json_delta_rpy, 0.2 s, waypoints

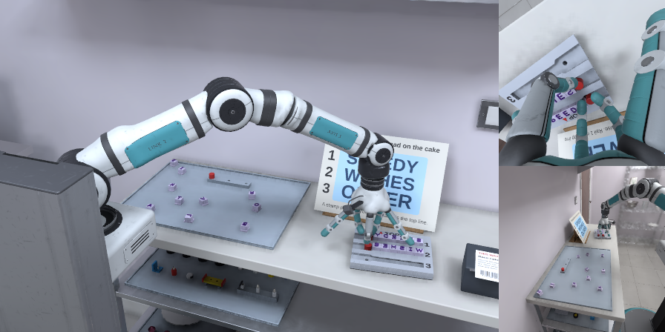R 482 -559 62, 0 0 -100, 98 18 0, 32, tips 0 -24 146, 112 -36 130, 14 19 146, -14 19 146, -109 -35 132. Base. Camera -716 -707 860, 83 34 -45, 37 -93 -2

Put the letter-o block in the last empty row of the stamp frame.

{"arm": {"position": {"x": 10.0, "y": 35.1, "z": 0.6}, "rotation": {"roll": 0.2, "pitch": 0.0, "yaw": 0.3}, "thumb": {"thumb_x": 0.0, "thumb_y": 0.6, "thumb_z": -0.6}, "index": {"index_x": 0.5, "index_y": 0.0, "index_z": -0.6}, "middle": {"middle_x": 0.2, "middle_y": 0.0, "middle_z": 0.0}, "ring": {"ring_x": -0.2, "ring_y": 0.3, "ring_z": 0.1}, "little": {"little_x": -3.6, "little_y": -1.1, "little_z": -3.7}}, "base": {"forward": 0.0, "left": -0.9, "turn_left": 0.0}}
